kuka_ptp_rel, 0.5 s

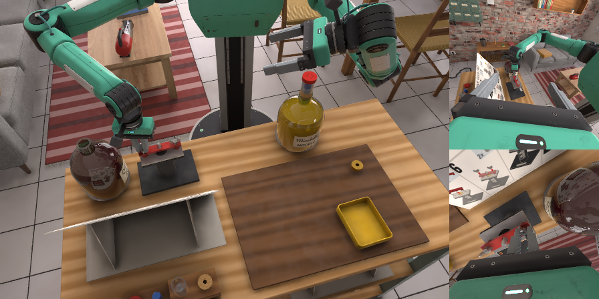R joints 86 56 -93 104 -94 84 52, 577 -314 172, 1 0 -100, -7 -100 0, 14. L joints 69 25 -30 91 -65 87 -37, 587 62 517, -18 -92 -36, -98 20 -3, 110. Torso joints 698. Base. Camera 1185 -40 975, -59 -2 -81, 2 100 -4

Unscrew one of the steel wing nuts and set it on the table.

R: PTP_REL {A1 0.98, A2 0.18, A3 -1.00, A4 0.18, A5 0.52, A6 -0.66, A7 -64.29}
R: GRIP(0.0)
L: PTP_REL {A1 0.21, A2 -0.05, A3 0.01, A4 -0.10, A5 0.04, A6 0.05, A7 0.12}
SET_torso({t1 -1.8})
